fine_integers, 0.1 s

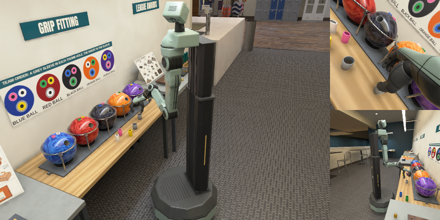R 275 -437 91, 11 -10 -99, 93 -35 14, 52, tips 19 20 149, 31 92 150, 8 91 150, -13 48 80. Base. Camera 552 1426 1100, -24 -85 -48, -96 29 -4
27549,-43717,9132,24664,17023,541,5193,1932,2047,14893,3080,9175,14979,850,9127,14967,-1331,4821,7969,0,0,0

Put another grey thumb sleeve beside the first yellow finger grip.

25544,-46285,7499,25822,17334,42,5191,1884,2019,14846,3077,9176,15033,847,9129,14963,-1329,4820,7978,1,3,-2
